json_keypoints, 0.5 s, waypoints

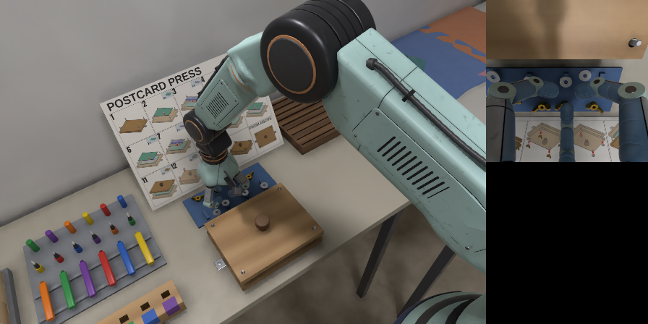R 536 205 827, -1 0 -100, 40 92 -1, 24, tips 0 -20 133, 17 10 132, -17 10 132. Base. Camera 0 334 1559, 63 -22 -75, -42 -90 -8
{"arm": {"points": [537.0, 205.5, 947.2, 527.1, 185.3, 827.3, 544.7, 225.2, 827.1], "thumb": [0.0, -20.4, 132.5], "index": [16.8, 9.8, 132.1], "middle": [-16.9, 9.8, 132.1]}, "base": [0.0, 0.0, 0.000]}

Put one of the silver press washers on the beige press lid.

{"arm": {"points": [535.8, 204.2, 935.9, 526.2, 182.7, 816.0, 543.6, 225.3, 815.8], "thumb": [0.0, -20.3, 132.9], "index": [17.4, 10.8, 133.0], "middle": [-18.6, 10.3, 132.1]}, "base": [0.4, 0.0, 0.000]}
